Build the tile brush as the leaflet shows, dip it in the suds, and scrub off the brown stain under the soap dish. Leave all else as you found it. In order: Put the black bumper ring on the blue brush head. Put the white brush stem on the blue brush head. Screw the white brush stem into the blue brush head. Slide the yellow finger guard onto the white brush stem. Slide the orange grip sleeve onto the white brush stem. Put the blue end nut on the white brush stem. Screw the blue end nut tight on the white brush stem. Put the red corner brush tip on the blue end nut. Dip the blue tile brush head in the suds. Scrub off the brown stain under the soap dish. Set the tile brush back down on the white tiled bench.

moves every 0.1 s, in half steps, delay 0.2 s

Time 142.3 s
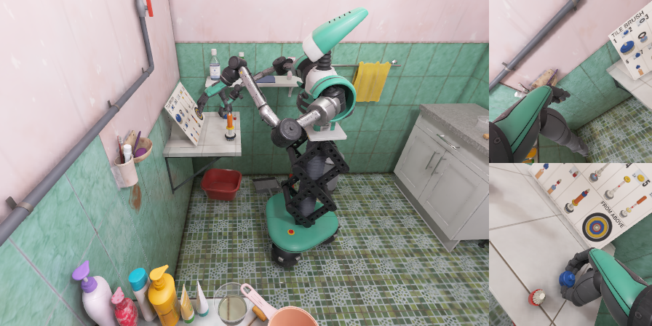C537 R464709672500600500408500461028t516527623i524571625m506570625r490540564l479539558e559620680 L466619507500600499600500502096t515512623i521394624m504394625r487393622l472396602e538622458

Rt502522493i498486496
Rt502521494i498487497m500489497r500500497l500500498
Rt502519494i499488497m500491497r500500497l500500498
Rt501518495i499489498m500492497l500500498
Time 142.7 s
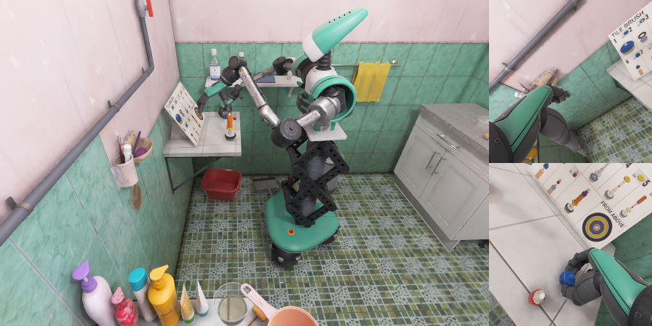C537 R464709672500600500408500461028t516527624i524570625m506570625r490540561l479540555e559620680 L466619507500600499600500502096t515512623i521394624m504394625r487393622l472396602e538622458

R500496500t501516496i499491498m500493498r500501497l500501498
R501478496500498500500t501515496
R501458487500490500500m500494498l500501499
R505446468500462500500i498492498r499501499l500501499
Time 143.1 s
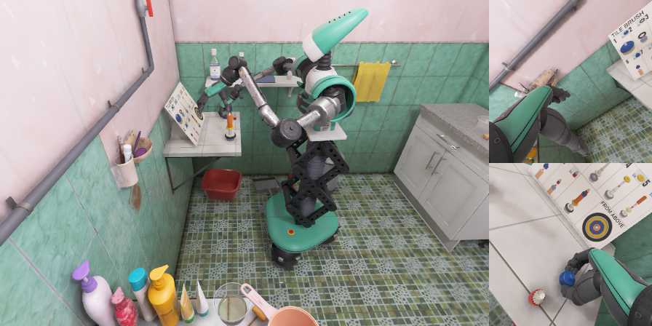C537 R464709672500600500408500461028t515527624i524570625m506569625r490541558l479540552e559619681 L466619507500600499600500502096t515512623i521394624m504394625r487393622l472396602e538622458

R507446449500434498500
R510450434500418498500t502517496i498491498m500493498r500502499
R509454430500416498500t502518495i499490498m500492497e463496482
R510456428498414498500e453494476
